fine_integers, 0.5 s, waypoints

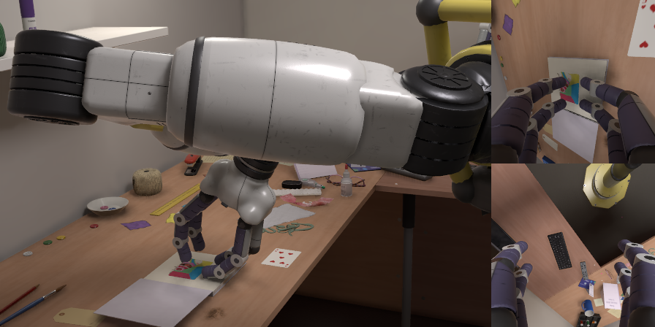R 452 -457 381, 0 0 -100, 6 100 0, 202, tips 29 -117 235, 29 116 235, -29 116 235, -29 -116 235. L 563 425 46, 42 27 -87, -73 -46 -50, 31, tips 30 28 234, 29 -28 234, -29 -29 234, -29 28 234. Camera -581 1036 634, 81 -51 -29, -55 -84 -5
45246,-45689,38119,-927,-31400,-10,20170,2948,-11668,23461,2948,11647,23468,-2948,11647,23468,-2948,-11647,23468,56298,42468,4602,-23304,12840,-3411,3078,2952,2809,23420,2948,-2829,23406,-2948,-2850,23443,-2948,2811,23442

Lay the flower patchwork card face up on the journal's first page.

45259,-45677,38113,-927,-31401,-13,20170,2948,-11659,23465,2948,11634,23473,-2948,11634,23473,-2948,-11634,23473,55447,41904,4831,-23322,12857,-3403,3062,2952,2804,23422,2948,-2836,23401,-2948,-2757,23444,-2948,2794,23434
